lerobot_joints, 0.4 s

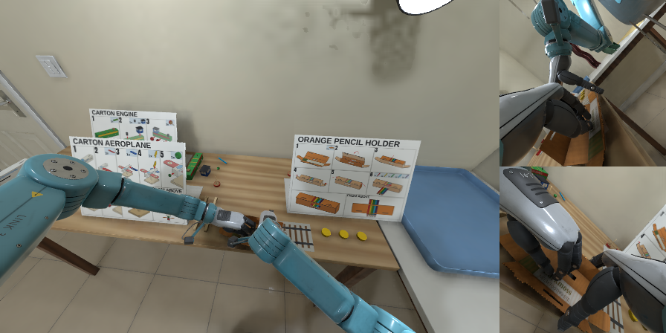R joints 27 6 -52 110 -15 -99 58, 434 -33 28, 2 0 -100, 98 -17 2, 96, tips 15 -10 124, 21 105 124, 4 105 125. L joints 90 27 -134 84 33 35 29, 439 25 21, 5 -51 -86, 10 86 -50, 2, tips 15 -38 124, 21 -55 125, 4 -56 125. Torso joints 287. Base. Head 3 41. Camera 160 4 570, 75 4 -66, 5 -100 0
{"right_j1.pos": 26.7, "right_j2.pos": 6.1, "right_j3.pos": -52.4, "right_j4.pos": 110.5, "right_j5.pos": -15.4, "right_j6.pos": -98.7, "right_j7.pos": 58.4, "right_grip.pos": 100, "right_thumb_x.pos": 15.2, "right_thumb_y.pos": -10.2, "right_thumb_z.pos": 123.7, "right_index_x.pos": 21.2, "right_index_y.pos": 105.0, "right_index_z.pos": 124.2, "right_middle_x.pos": 4.2, "right_middle_y.pos": 105.3, "right_middle_z.pos": 125.1, "left_j1.pos": 90.1, "left_j2.pos": 27.3, "left_j3.pos": -134.5, "left_j4.pos": 84.0, "left_j5.pos": 32.9, "left_j6.pos": 35.2, "left_j7.pos": 29.4, "left_grip.pos": 2, "left_thumb_x.pos": 15.1, "left_thumb_y.pos": -38.4, "left_thumb_z.pos": 124.2, "left_index_x.pos": 21.0, "left_index_y.pos": -55.3, "left_index_z.pos": 125.4, "left_middle_x.pos": 4.2, "left_middle_y.pos": -55.6, "left_middle_z.pos": 125.5, "t1.pos": 286.7, "forward.pos": 0.0, "left.pos": 0.0, "turn_left.pos": 0.0, "pan.pos": 2.8, "tilt.pos": 41.2}

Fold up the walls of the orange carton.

{"right_j1.pos": 25.5, "right_j2.pos": 6.2, "right_j3.pos": -53.0, "right_j4.pos": 110.3, "right_j5.pos": -16.0, "right_j6.pos": -98.2, "right_j7.pos": 59.1, "right_grip.pos": 100, "right_thumb_x.pos": 14.3, "right_thumb_y.pos": -7.5, "right_thumb_z.pos": 124.2, "right_index_x.pos": 21.1, "right_index_y.pos": 104.9, "right_index_z.pos": 124.3, "right_middle_x.pos": 4.3, "right_middle_y.pos": 105.6, "right_middle_z.pos": 125.1, "left_j1.pos": 89.7, "left_j2.pos": 27.2, "left_j3.pos": -134.7, "left_j4.pos": 83.6, "left_j5.pos": 32.8, "left_j6.pos": 35.2, "left_j7.pos": 29.3, "left_grip.pos": 15, "left_thumb_x.pos": 17.1, "left_thumb_y.pos": -25.7, "left_thumb_z.pos": 126.9, "left_index_x.pos": 20.9, "left_index_y.pos": -55.8, "left_index_z.pos": 125.6, "left_middle_x.pos": 4.2, "left_middle_y.pos": -55.3, "left_middle_z.pos": 125.8, "t1.pos": 286.4, "forward.pos": 0.0, "left.pos": 0.0, "turn_left.pos": 0.0, "pan.pos": 2.9, "tilt.pos": 41.2}
